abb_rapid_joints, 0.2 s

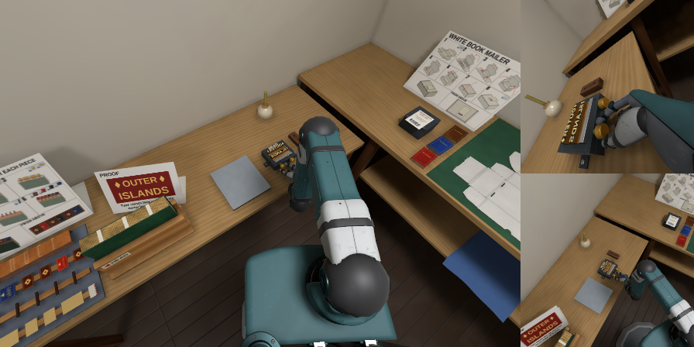R joints -1 83 107 -74 102, 595 40 35, 76 60 -24, 48 -77 -41, 2, tips 0 34 124, 28 57 125, 7 45 70. Torso joints 785. Base. Head -2 58. Camera 9 171 923, 53 -2 -85, -3 -100 0
MoveAbsJ [-1.0,82.8,107.3,-74.2,102.0], vmax, fine, tool0;
g_MoveTo 1.8;
Set_thumb [0.3,34.3,124.4];
Set_index [28.1,57.0,125.2];
Set_middle [6.7,45.1,70.4];
Set_torso [785.2];
Set_base [0.0,0.0,0.0];
Set_head [-1.9,57.9];

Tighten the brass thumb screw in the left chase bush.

MoveAbsJ [-1.1,82.8,107.1,-74.0,102.0], vmax, fine, tool0;
g_MoveTo 0.0;
Set_thumb [12.8,43.4,123.6];
Set_index [23.2,48.3,121.7];
Set_middle [6.7,45.0,69.9];
